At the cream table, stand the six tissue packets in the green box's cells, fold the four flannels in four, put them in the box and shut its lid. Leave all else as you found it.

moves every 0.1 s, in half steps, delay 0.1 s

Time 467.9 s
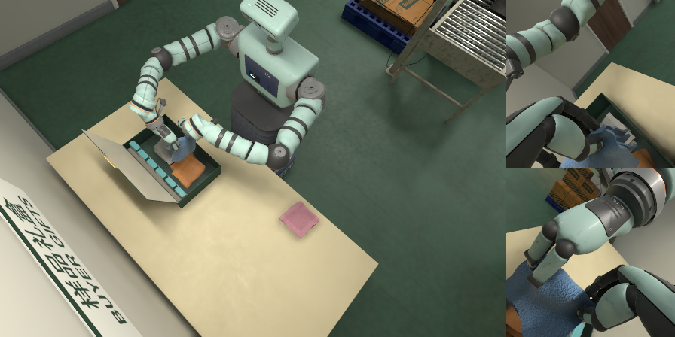C566 R434757382500600500573500432005t514532603i519549605m504550604e420730466 L447757396501600500574499432004t514467604i520452605m503450605e535722358

B506490499
hold
hold
hold
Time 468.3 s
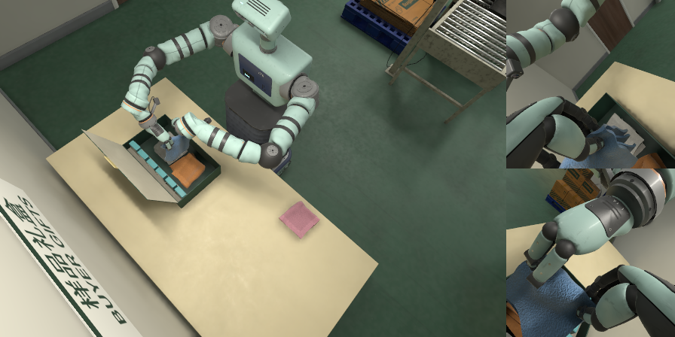C566 R430757383500600500573500432005t514532603i519549605m504550604e413730467 L443757397501600500574499432004t514467604i520452605m503450605e528722359

hold
hold
hold
hold
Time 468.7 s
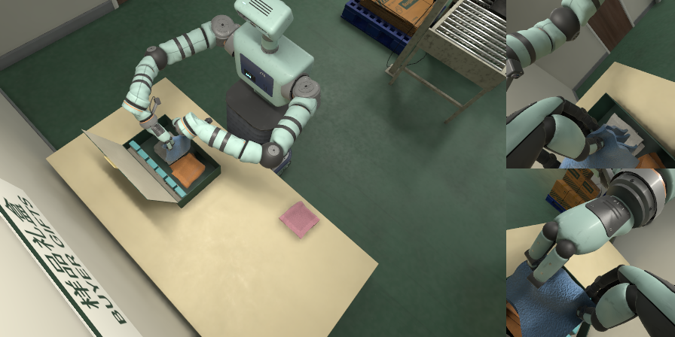C566 R430757383500600500573500432005t514532603i519549605m504550604e414730467 L443757397501600500574499432004t514467604i520452605m503450605e528722359

hold
hold
hold
hold
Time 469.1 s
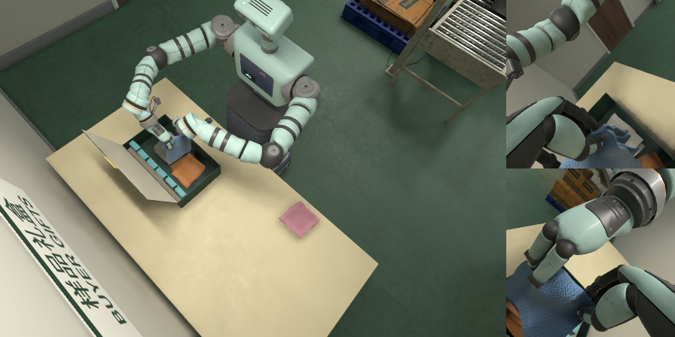C566 R430756383500600500573500432005t514532603i519549605m504550604e414730467 L444757397501600500574499432004t514467604i520452605m503450605e528722359

hold
hold
hold
hold
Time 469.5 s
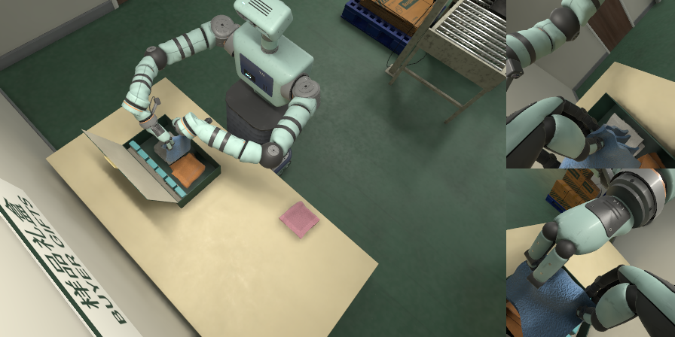C566 R430757383500600500573500432005t514532603i519549605m504550604e414730467 L444757397501600500574499432004t514467604i520452605m503450605e528722359

hold
hold
hold
hold
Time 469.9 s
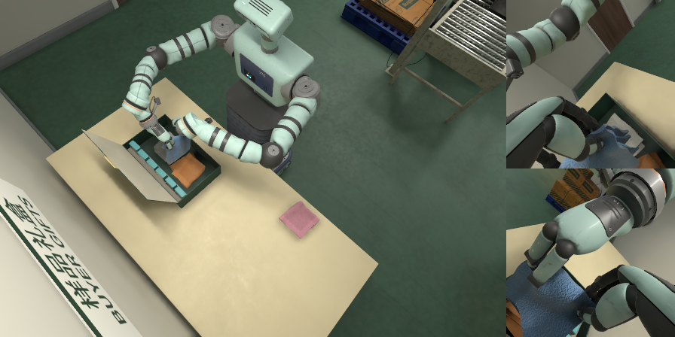C566 R430757383500600500573500432005t514532603i519549605m504550604e414730467 L444757397501600500574499432004t514467604i520452605m503450605e528722359

hold
hold
hold
hold
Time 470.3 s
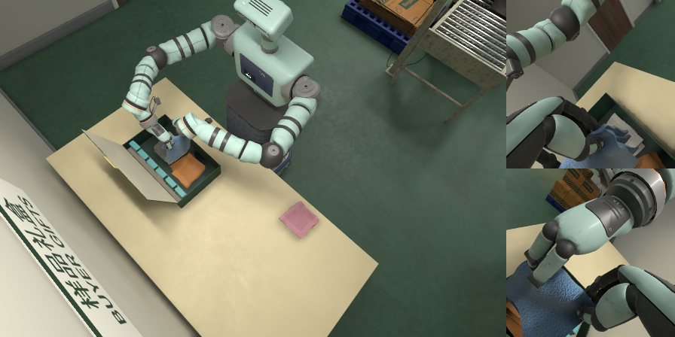C566 R430757383500600500573500432005t514532603i519549605m504550604e414730467 L444757397501600500574499432004t514467604i520452605m503450605e528722359

hold
hold
hold
hold
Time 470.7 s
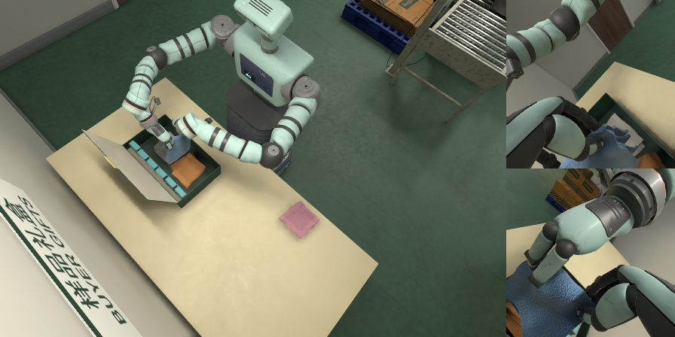C566 R430757383500600500573500432005t514532603i519549605m504550604e414730467 L444757397501600500574499432004t514467604i520452605m503450605e528722359

R502506502 L502508502
R500518502502500502500 L500518502502500502500
R497532504 L495530503
R495540503502500502500 L495540503503500505500
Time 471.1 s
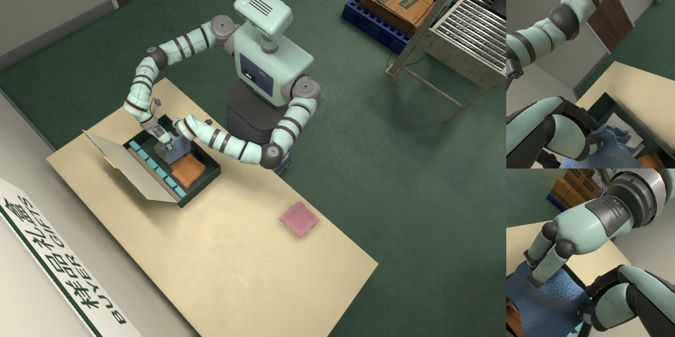C566 R430761383499600501573501432005t514532603i519549605m504550604e414732467 L443761397500600501574501432004t514467604i520452605m503450605e528725359

R496540501503500505500 L495540503503500507500
R498536502503500505500 L498536502503500505500
R502532502505500505500 L502532500503500505500
R504526501505500505500 L504526501505500507500
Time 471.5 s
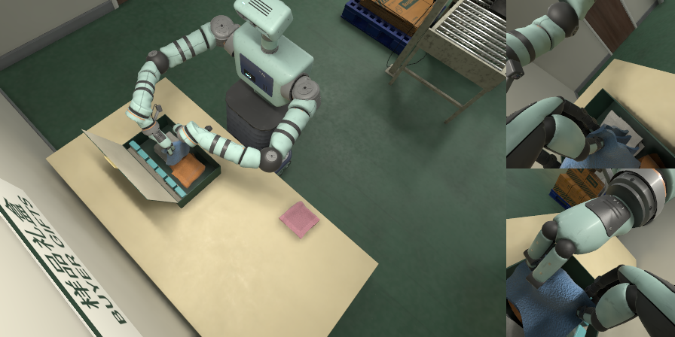C566 R429769383497600503573505432005t514531603i519549605m504550604e414736467 L442769397497600503573505432003t514467604i520452605m503450605e529731359

R504522499505500507500 L506522501505500507500
R506522499505500507500 L506522499505500505500
R506522499503500505500 L505522497503500505500
R504520499503500505500 L505522497503500505500
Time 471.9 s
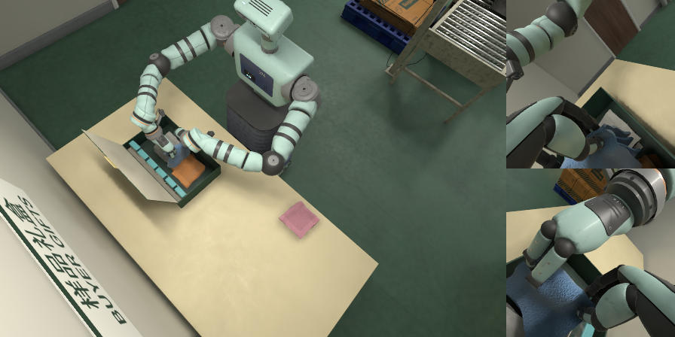C566 R429775383492599507573510432005t514531603i519549605m504550604e416737466 L442775397492599507573510433003t514467603i520452605m503450605e531737359

R507518497505500505500 L509518498505500505500
R511514494505500505500 L511514494505500505500
R514512492503500505500 L514514490503500505500
R514512490503500505500 L514514490503500505500
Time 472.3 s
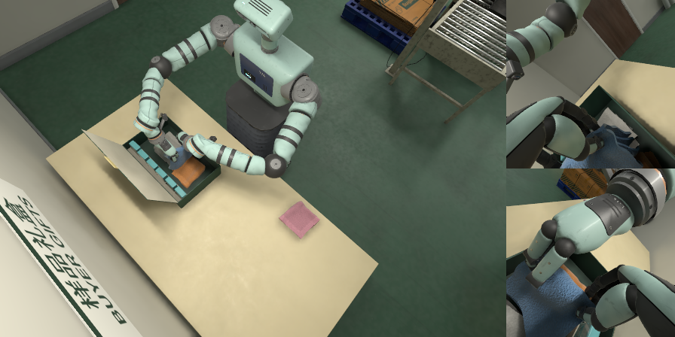C566 R431779381489599510573515433005t514531604i519549605m504549604e417739463 L444779395489599510573515433003t514467603i520452605m503450605e534742358

R514514490 L512512492
R512512492502500502500 L512514492504502503500
R514512492501500504500 L514512492
R514512492501500504500 L514512490502500502500
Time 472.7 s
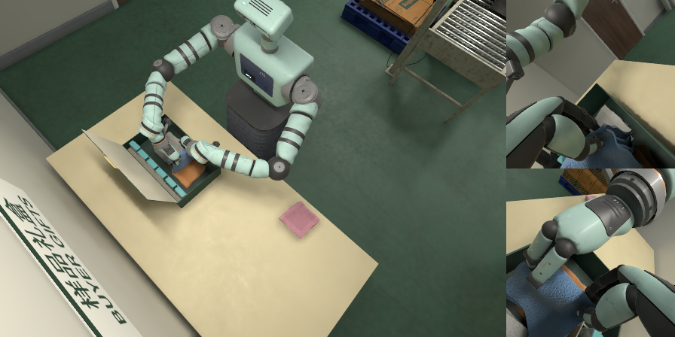C566 R433783379487598512572518433005t514531604i519549604m504549604e420740460 L446783393487598513572518433003t514467603i520451605m503450605e538746358

R514510490502500502500 L514512490502500502500
R514510490502500502500m500492497 L514512490502500502500
R512512492502500502500 L514510492502500502500
R512510492502500502500t502526488 L511510494502500502500
